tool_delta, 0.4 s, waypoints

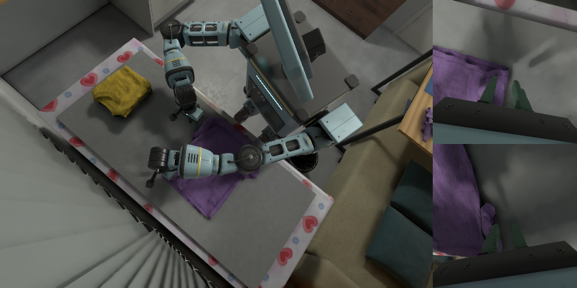R 51 1030 415, 20 97 -15, -76 25 60, 25. L -63 1015 175, 5 100 -4, -77 6 63, 32. Base. Camera 1086, 15 95 29, 99 -16 0

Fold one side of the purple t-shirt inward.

R504474530479501500500 L494507536499500500500 B500500500
